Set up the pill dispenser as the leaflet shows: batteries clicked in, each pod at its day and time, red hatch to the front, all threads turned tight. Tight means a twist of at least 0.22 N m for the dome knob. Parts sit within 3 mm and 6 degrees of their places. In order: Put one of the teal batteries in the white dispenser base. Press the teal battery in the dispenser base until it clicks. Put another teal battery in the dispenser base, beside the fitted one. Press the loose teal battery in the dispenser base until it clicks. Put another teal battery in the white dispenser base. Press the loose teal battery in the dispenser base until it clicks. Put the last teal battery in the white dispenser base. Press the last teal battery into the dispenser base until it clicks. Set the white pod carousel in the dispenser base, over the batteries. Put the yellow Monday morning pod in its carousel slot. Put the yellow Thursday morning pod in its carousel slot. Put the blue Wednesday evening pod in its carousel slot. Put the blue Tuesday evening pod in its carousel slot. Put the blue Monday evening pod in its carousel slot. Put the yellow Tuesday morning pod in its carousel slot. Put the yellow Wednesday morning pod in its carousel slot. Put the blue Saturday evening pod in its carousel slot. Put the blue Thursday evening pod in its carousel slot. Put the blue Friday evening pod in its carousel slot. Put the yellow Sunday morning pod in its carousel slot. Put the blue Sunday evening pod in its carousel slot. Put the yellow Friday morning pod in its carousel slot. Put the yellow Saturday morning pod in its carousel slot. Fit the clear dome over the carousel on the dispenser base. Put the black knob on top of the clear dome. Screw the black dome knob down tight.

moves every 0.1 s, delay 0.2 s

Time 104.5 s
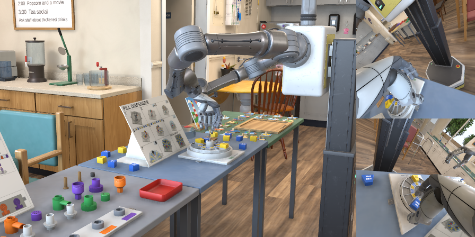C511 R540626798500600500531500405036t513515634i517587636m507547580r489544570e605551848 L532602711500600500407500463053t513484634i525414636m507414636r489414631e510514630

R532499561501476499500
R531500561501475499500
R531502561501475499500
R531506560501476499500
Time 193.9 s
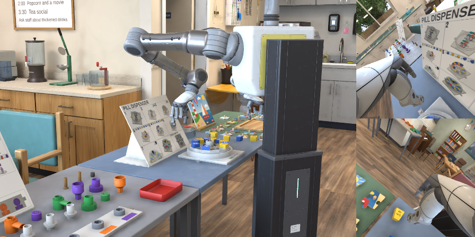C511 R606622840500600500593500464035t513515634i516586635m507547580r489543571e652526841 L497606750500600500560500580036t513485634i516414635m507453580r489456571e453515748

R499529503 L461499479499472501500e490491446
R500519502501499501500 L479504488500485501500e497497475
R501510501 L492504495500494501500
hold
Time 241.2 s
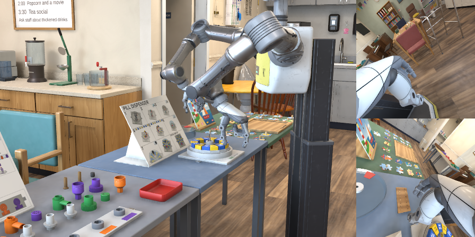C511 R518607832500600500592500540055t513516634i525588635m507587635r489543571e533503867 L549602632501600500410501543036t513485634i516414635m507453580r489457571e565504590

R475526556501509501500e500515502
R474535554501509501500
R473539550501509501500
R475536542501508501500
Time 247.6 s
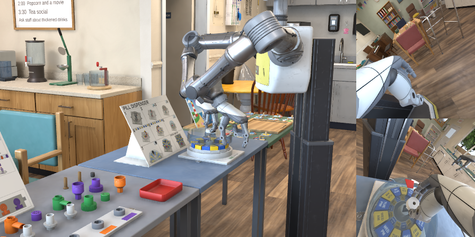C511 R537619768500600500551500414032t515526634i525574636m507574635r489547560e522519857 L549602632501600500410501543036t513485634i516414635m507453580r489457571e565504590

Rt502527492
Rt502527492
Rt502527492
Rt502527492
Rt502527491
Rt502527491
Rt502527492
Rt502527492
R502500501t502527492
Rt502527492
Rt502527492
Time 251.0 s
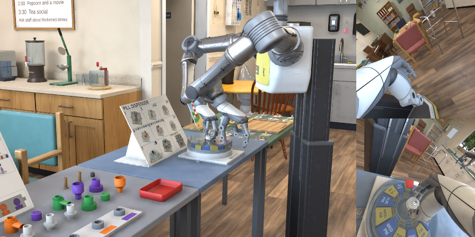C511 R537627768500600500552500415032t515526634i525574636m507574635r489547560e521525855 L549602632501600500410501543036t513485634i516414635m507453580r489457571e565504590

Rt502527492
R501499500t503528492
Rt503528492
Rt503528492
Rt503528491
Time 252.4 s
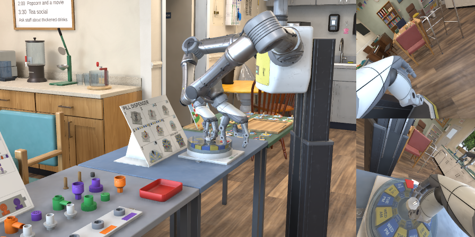C511 R538628768501600500552500415036t514523634i526575635m507575636r489547560e521527855 L549602632501600500410501543036t513485634i516414635m507453580r489457571e565504590

R501493500t499495500i500506500m500506500r500499502
R501485500t499492500i500509500m500509500r500498505
R501474500t499493500i500509500m500509500r500499506
R502466500m500505500r500499506
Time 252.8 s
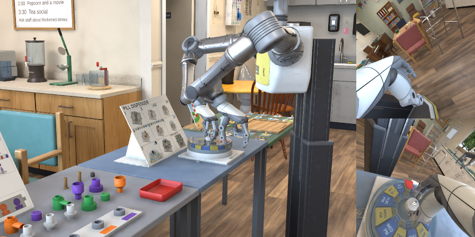C511 R537626768500600500552500415042t514521634i526579635m507579636r489546561e521526855 L549602632501600500410501543036t513485634i516414635m507453580r489457571e565504590

R502467501t500499500r500499505
R501473501r500498504
R501483501r500499503
hold
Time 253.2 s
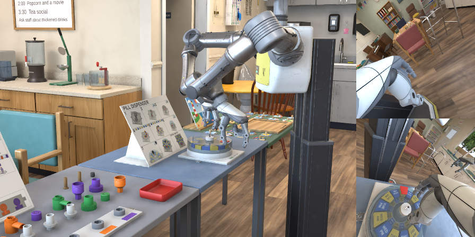C511 R538612768500600500552500415055t513515634i526586635m507586636r489544569e523515858 L549602632501600500410501543036t513485634i516414635m507453580r489457571e565504590

Rr500500501
hold
hold
Rt500499501i500502501m499498499
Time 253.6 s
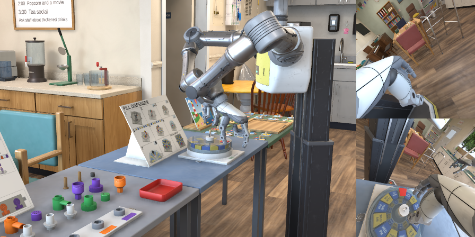C511 R538611768500600500552500415055t513515634i526586635m507586636r489544571e523514858 L549602632501600500410501543036t513485634i516414635m507453580r489457571e565504590

Rt499493502i498510502m498483491
Rt497484501i494518501m498471476
Rt497479499i494518499m500466459
Rt497482498i493515497m502478456
hold
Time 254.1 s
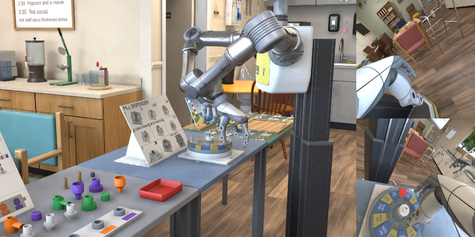C511 R538611768501600500552500415063t510501635i521604637m505556611r489544571e523514858 L549602632501600500410501543036t513485634i516414635m507453580r489457571e565504590

Rm500499488
Rm500500496
R501499500t500502501i499497501
R497494502t501506501i500493501
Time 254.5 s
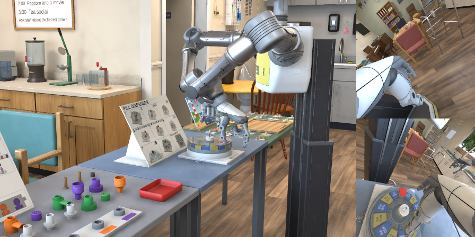C511 R538611768501600500552500415073t509490633i517612634m506547582r489544571e523514858 L549602632501600500410501543036t513485634i516414635m507453580r489457571e565504590

R492487506500502501500t502509501i500490501
R478475516500505501500t501510500i500489500
R463464528500509500500i500490500
R452455536500512500500i500490500
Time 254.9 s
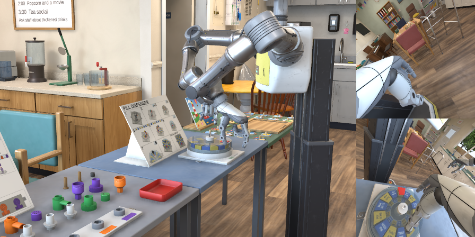C511 R535607770500600500551500414062t510496634i516603636m507547581r489544571e525512860 L549602632501600500410501543036t513485634i516414635m507453580r489457571e565504590

R447451538500513500500t501502499i500490500
R445451538501513500500t501505500i500491500
R444454538501513500500t502508500i500496500
R445463538501514500500t502510500i500497500
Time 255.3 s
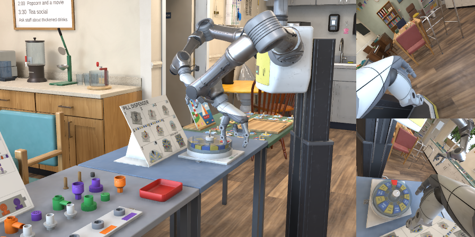C511 R514588785500600500535500406049t511503634i516590636m507547581r489544571e540502872 L549602632501600500410501543036t513485634i516414635m507453580r489457571e565504590

R445473538500514500500t501505500i500499500
R445484539500513500500t500505500i501490499m500500499r500500499e495497496
R444494539501513501500t500499500i500499500r500499500
R444501539501514501500t500502500r500500501
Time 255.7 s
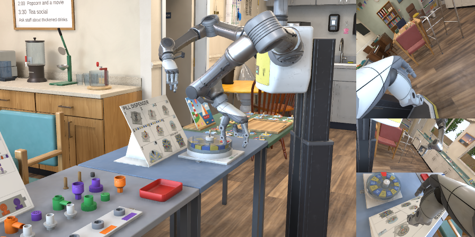C511 R487573803501600499514499401037t512512634i517584636m507547580r489544571e546496874 L549602632501600500410501543036t513485634i516414635m507453580r489457571e565504590

R445505538501514501500t500502500i499505500r500500501
R447512537501513501500m500500501
R450522534501512501500t500504500i500495500m500500501r500500499
R462534526502510501500t500499500i500501500
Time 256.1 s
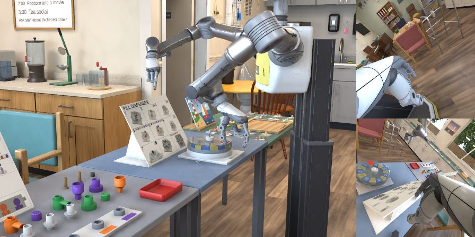C511 R464576819501600499494499400036t513514634i516585635m507547580r489543572e539501871 L549602632501600500410501543036t513485634i516414635m507453580r489457571e565504590

R478543515502506501500t500501500i500501500
R491549507
R499554502r500500501
R502557500
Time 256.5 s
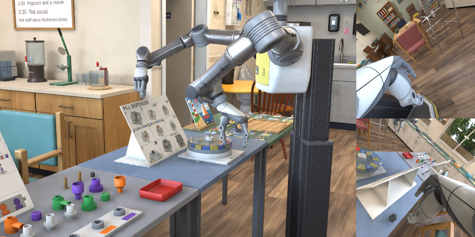C511 R452592827501600500485500401035t513515634i516585635m507547581r489543571e531513866 L549602632501600500410501543036t513485634i516414635m507453580r489457571e565504590

R501558499
R501556499e490535486
R502554499
R502548499
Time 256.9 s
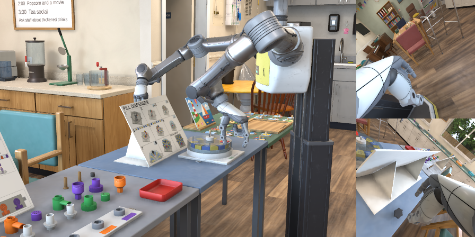C511 R452616827501600500485500401034t513516634i516585635m507547581r489543572e528527862 L549602632501600500410501543036t513485634i516414635m507453580r489457571e565504590

R502541499
R502531499
R502520499
R501510499
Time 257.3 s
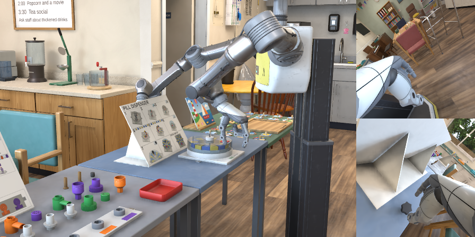C511 R452633827501600500485500401034t513516634i516585635m507547581r489543572e526538858 L549602632501600500410501543036t513485634i516414635m507453580r489457571e565504590

hold
hold
R502499500
hold
hold
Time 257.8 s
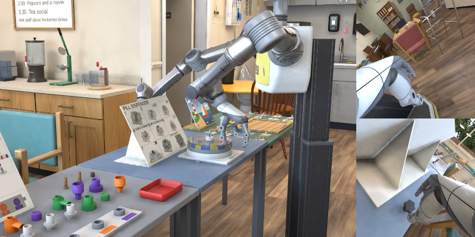C511 R452637827500600501485501401034t513516634i516585635m507547581r489543572e526542856 L549602632501600500410501543036t513485634i516414635m507453580r489457571e565504590

R501505500499501500500i500499500
R501511499499502500500t500503500i500496500
R502514499t501506500i500492500
R501514499500501501500t501509500i500490500
R501510500t502510500i500489500
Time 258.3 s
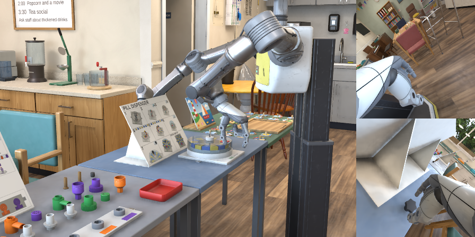C511 R452640827500600500483500401032t513517634i516583635m507547581r489543572e526546855 L549602632501600500410501543036t513485634i516414635m507453580r489457571e565504590

R502505499t502510500i500495500
R502501500t500502500i500499500
R502501500t500506498i501491498m500500498r500500499
Rt501513496i503482495m500500496r500500497
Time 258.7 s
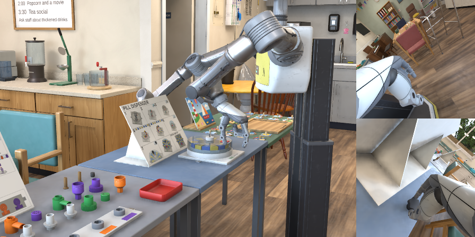C511 R452644827500600500483500401020t514525635i516575636m507547580r489543572e526548854 L549602632501600500410501543036t513485634i516414635m507453580r489457571e565504590

Rt501520494i503476493
Rt501521494i503478493m500500497r500500497
Rt502522494i503478493m500500497r500500497
Rt501522494m500500497r500500497
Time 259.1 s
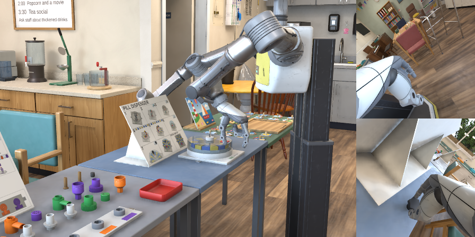C511 R452644827500600500483500401018t514525634i516573635m507547577r489543569e526549854 L549602632501600500410501543036t513485634i516414635m507453580r489457571e565504590

R501498500t501522494m500500497r500500497
R501494500t502522494m500500497r500501497
R501487500t502522494m500500497r500501497
R501477500t502522494m500500497r500501497
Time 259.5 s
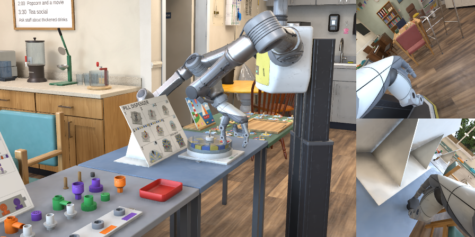C511 R452644827500600500483500401018t515526634i517573635m507547573r489544565e526548854 L549602632501600500410501543036t513485634i516414635m507453580r489457571e565504590

R501467499t502522494m500500497r500501497
R501458500t502522494m500501497
R501451500t502522494r500501498
R501446500t502522494r500502499
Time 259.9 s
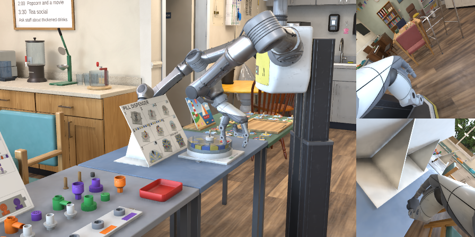C511 R452636827499600500483500401018t515526634i517573635m507547570r489545562e527541858 L549602632501600500410501543036t513485634i516414635m507453580r489457571e565504590

R501443500t502522494
R502441500t502522494
R501441500t502522494e504464506
R501442500t502522494e502466502
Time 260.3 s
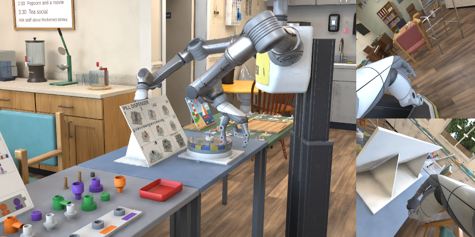C511 R452614827499600500483500401019t515526634i517573635m507548568r489547560e529525864 L549602632501600500410501543036t513485634i516414635m507453580r489457571e565504590

R501444499t502522494
R502450499t502522494
R504457498500497499500t502522494
R515465491500488499500t502522494
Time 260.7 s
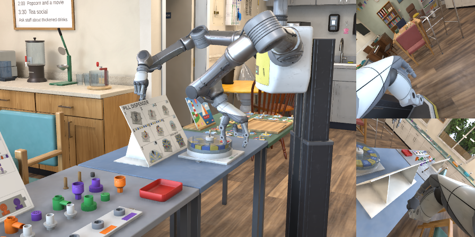C511 R452587827499600500483500402019t515526634i517573635m507548568r489547560e534507868 L549602632501600500410501543036t513485634i516414635m507453580r489457571e565504590

R528475481500476499500t502522494
R541485472500464499500t502522494
R551493465500455499500t502522494
R556498461500451499500t502522494
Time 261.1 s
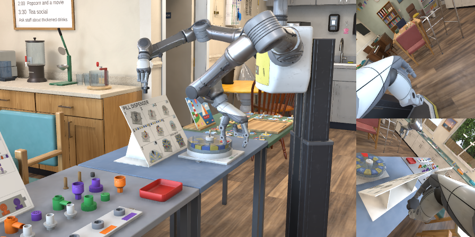C511 R460574822499600500507500400019t515526634i517573635m507548568r489547560e535501868 L549602632501600500410501543036t513485634i516414635m507453580r489457571e565504590

R557500460500450499500t502522494e484495485
R557502462500450498500t502522494e481496482
R557505462500450498500t502522494e478497478
R557516461500450498500t502522494
